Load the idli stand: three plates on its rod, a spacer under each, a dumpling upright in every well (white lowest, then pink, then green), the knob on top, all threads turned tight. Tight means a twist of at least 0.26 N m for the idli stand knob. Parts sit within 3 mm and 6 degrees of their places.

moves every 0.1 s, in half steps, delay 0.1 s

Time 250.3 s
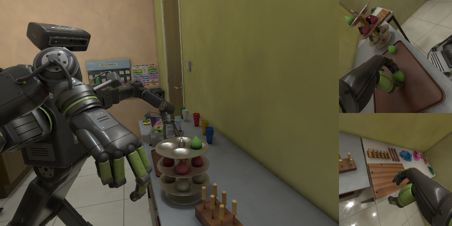C515 R476554331500600501583501444043t515517625i524576625m506576625r490540566l478539559e393533309 L493613489501600501489500599032t515478625i524430625m506431626r490460566l478461559e446544568

Li500500499r500500498l501500498
Lt500495499m500503499r500500497
Li500502500l500500498
hold
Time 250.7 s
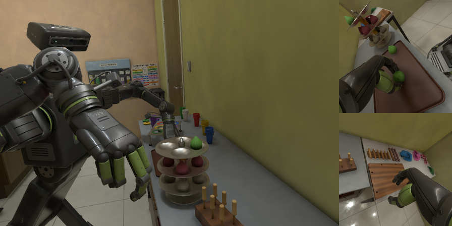C515 R476554331500600501583501444043t515517625i524576625m506576625r490540566l478539559e393533309 L493613489501600501489499599031t515477624i524430625m506431625r490460564l479461558e446544568

Lm500502500
hold
L500496500
L500482500
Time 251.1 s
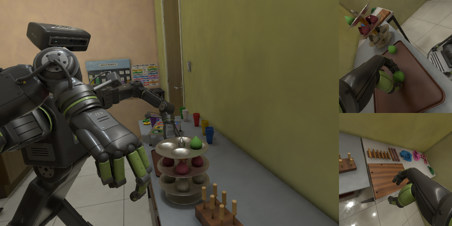C515 R476554331500600501583501444043t515517625i524576625m506576625r490540566l478539559e393533309 L493613489501600501489500599031t515477624i524431626m506431625r490460563l479461557e446544568

L500464500
L497438501
L497416501
L497402501500498500500
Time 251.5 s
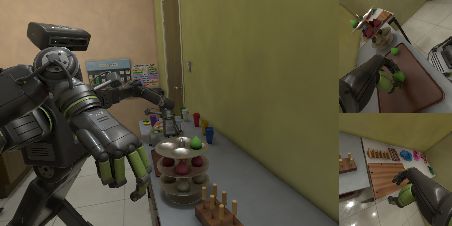C515 R476554331500600501583501444043t515517625i524576625m506576625r490540566l478539559e393533309 L493605489501600501488499599030t515477624i524431626m506432626r490460563l479461557e445543569

L500396500500496500500
L500394500
L498394499500498500500
L499394490500496500500
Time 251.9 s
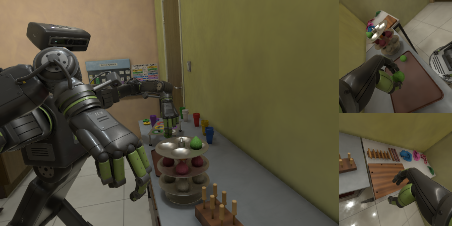C515 R476554331500600501583501444043t515517625i524576625m506576625r490540566l478539559e393533309 L493584490502600501486500599030t515476624i524431626m506432626r490460563l479461557e443541570

L499402476500492500500
Re499500502 L498426447499486502500e549470479
L499452419499482502500
L499476400500480500500
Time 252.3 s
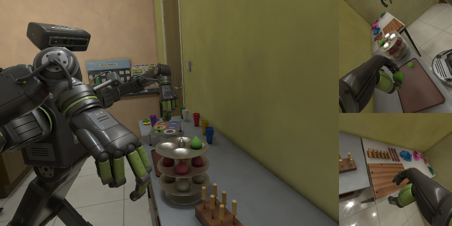C515 R476554331500600501583501444043t515517625i524576625m506576625r490540566l478539559e393533309 L493564484502600500480500598030t515476624i524431626m506432626r490460563l479461557e450537567

L499494393500480500500
L499498393500480500500
L498498395498480499500
L497498396498478499500e571456422
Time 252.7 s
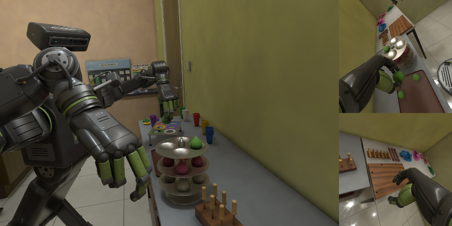C515 R476554331500600501583501444043t515517625i524576625m506576625r490540566l478539559e393533309 L493561461501600501466500594029t515476624i524431626m506432625r490460563l479461557e467529556

L495498395498478499500e565452411
L497498396498478499500e560456401
L497498396498480499500e552458395
L498498402497480501500
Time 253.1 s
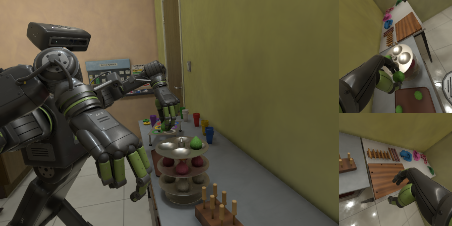C515 R476554330500600501583501444043t515517625i524576625m506576625r490540566l478539559e393533309 L493561438502600500452501588029t515476624i524431626m506432625r490460563l479461557e482519536

L499500412497482501500
L498510442498488499500
L498518473500494500500
L499514494500496500500
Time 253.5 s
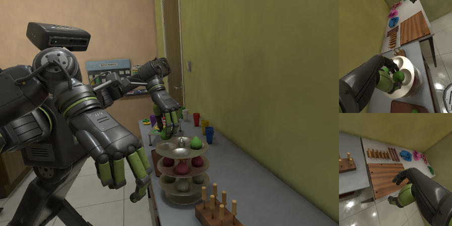C515 R476554330500600501583501444043t515517625i524576625m506576625r490540566l478539559e393533309 L493562419502600500442501581029t515476624i524431626m506432625r490460563l479461557e489514516

L498504503498498499500
L498498503
hold
L499498502
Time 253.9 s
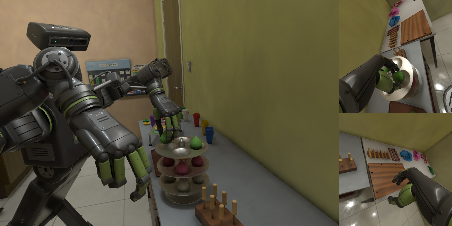C515 R476554331500600501583501445043t515517625i524576625m506576625r490540566l478539559e393533309 L493564418502600499440501580029t515476624i524432626m506432625r490460563l479461557e490514515

L500506504
L500514504
L500518504
L500516504
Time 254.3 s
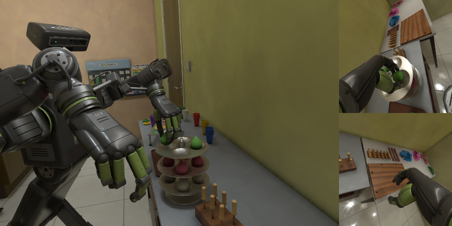C515 R476554330500600501583501444043t515517625i524576625m506576625r490540566l478539559e393533309 L493565418502600499440501580029t515476624i524432626m506432625r490460563l479461557e490515515

L498514503
L498512503t501498500
Lt500499500m500501500
Lt500501500i500499500m500499500
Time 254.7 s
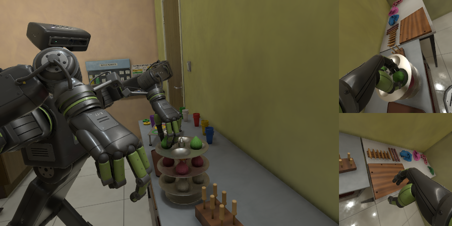C515 R476554330500600501583501444043t515517625i524576625m506576625r490540566l478539559e393533309 L493569418502600499440501580029t515476624i524432626m506432625r490460563l479461557e491517515

L499498502t500503500i500496500m500496500
Lt500505500i500494500m500494500
Li500494500m500493500r500500501l500500501
Lt500503500m500496500r500500502l500500502
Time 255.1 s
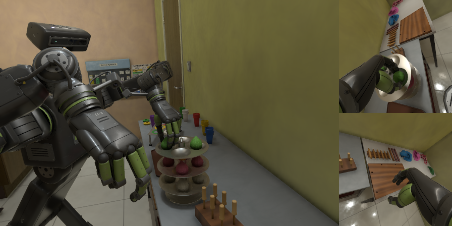C515 R476554330500600501583501444043t515517625i524576625m506576625r490540566l478539559e393533309 L493569418502600499440502580036t515479624i524428626m506428626r490460563l479461557e491517515

hold
Lt500501500r500500502l500500502
hold
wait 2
L498482503
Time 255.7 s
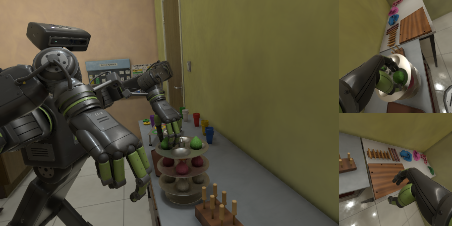C515 R476554330500600501583501444043t515517625i524576625m506576625r490540566l478539559e393533309 L493569418502600499440501580042t515482624i524424626m506424626r490460566l478461560e491517515

L499466506e491478504
L502456523500496500500
L507458545500492500500t500504500i500496500m500496500
L514480572500488500500
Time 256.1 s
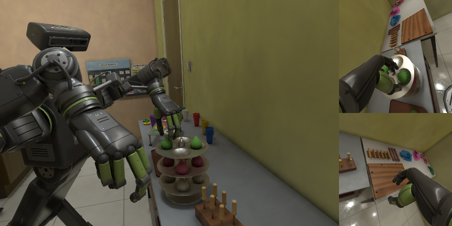C515 R476554330500600501583501444043t515517625i524576625m506576625r490540566l478539559e393533309 L494563421502600499439501579043t515482624i524424626m506424626r490460566l478461560e489514517

L520508593500482500500
L522522601502480501500
L522524601502480501500e459526588
L522522601500480500500
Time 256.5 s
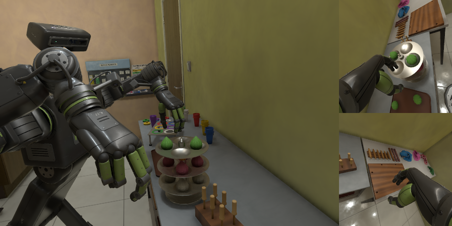C515 R476554331500600501583501445043t515517625i524576625m506576625r490540566l478539559e393533309 L498564441501600500429501571050t515485624i524420626m507420626r490460566l478461560e483518533

L520522600500480500500
L522524601500480500500
L523522599502480501500
L530522595502480501500
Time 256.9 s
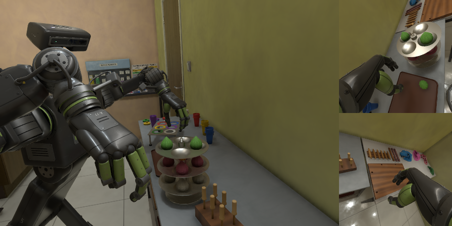C515 R476554330500600501583501444043t515517625i524576625m506576625r490540566l478539559e393533309 L503570462502600499419502559050t515486624i524420626m507420626r490460566l478461560e471526551

L541524585500480500500
L565526558500478500500
L579532528501480498500e514502490
L561558508503486499500e523506486
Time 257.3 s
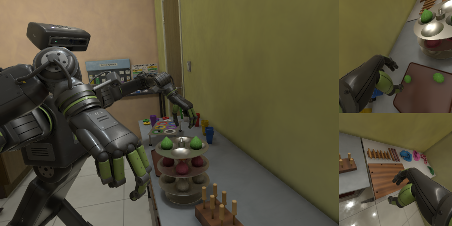C515 R476554331500600501583501444043t515517625i524576625m506576625r490540566l478539559e393533309 L514575478501600500411501545050t515486624i524420626m507420626r490460566l478461560e462533560

L531582500500492500500e516514489
L507594500500496500500e511522493
L497586501
L496564500499498497500
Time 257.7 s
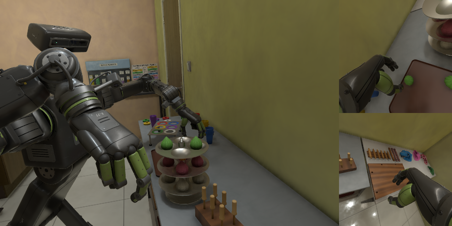C515 R476554330500600501583501444043t515517625i524576625m506576625r490540566l478539559e393533309 L521593478500600501409500541050t515486624i524420626m507420626r490460566l478461560e466535558

L497540501
L498518499
hold
L497498501
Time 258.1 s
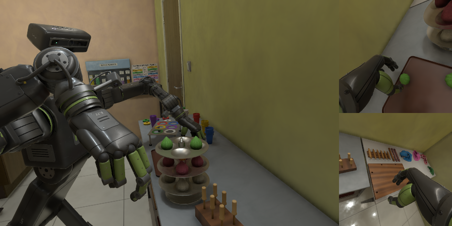C515 R476554331500600501583501444043t515517625i524576625m506576625r490540566l478539559e393533309 L521601478501600500408501540050t515486624i524420626m507420626r490460566l478461560e467539557

hold
L499498502
hold
Re496492500 L499506502e503494499
L496518502
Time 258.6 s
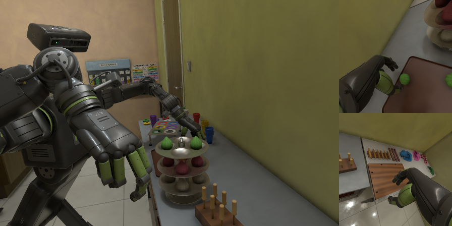C515 R476554331500600501583501444043t515517625i524576625m506576625r490540566l478539559e393533309 L521601478501600500408501540050t515486624i524420626m507420626r490460566l478461560e467539557

L496532502
L498544503
L499542502
L497532501
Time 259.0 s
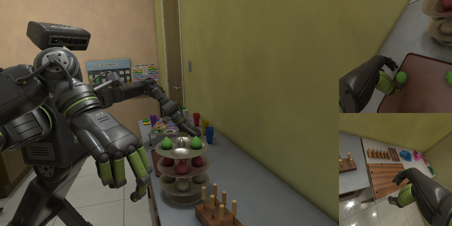C515 R476554331500600501583501444043t515517625i524576625m506576625r490540566l478539559e393532309 L521609478501600500408501540050t515486624i524420626m507420626r490460566l478461560e468540556

L497518501
hold
hold
Lt500494500i500505500m500506500
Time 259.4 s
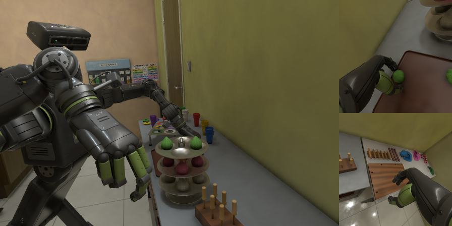C515 R476554331500600501583501444043t515517625i524576625m506576625r490540566l478539559e393532309 L521612478501600500408501540050t515486624i524420626m507420626r490460566l478461560e468542556

hold
Li500506500m500506500
Lt500496500i500506500m500506500
Lt500497500i500506500m500506500
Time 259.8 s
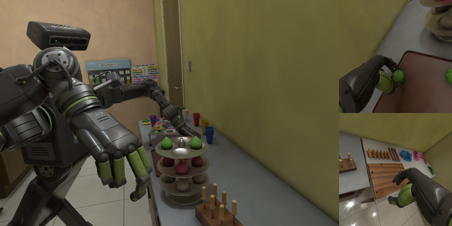C515 R476554331500600501583501444043t515517625i524576625m506576625r490540566l478539559e393532309 L521612478501600500408501540038t515480624i524426626m506427626r490460566l478461560e468542556

Lt500497500i500506500m500506500
Lt500499500i500506500m500506500
Li500502499m500502499
Lt500497499r500500499l501500499
